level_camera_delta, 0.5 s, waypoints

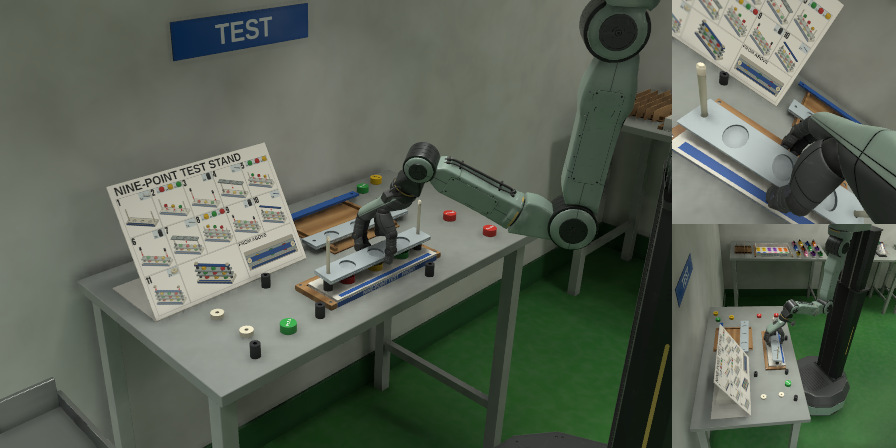R 99 805 1541, 5 99 -15, -67 14 73, 52, tips 20 21 149, 31 94 150, 8 90 150, -13 49 77. Base. Camera 863, 0 43 90, 100 0 0

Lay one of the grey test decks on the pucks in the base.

R500500500500500500517t500492500i500506500m500511500r500500501 B500500500
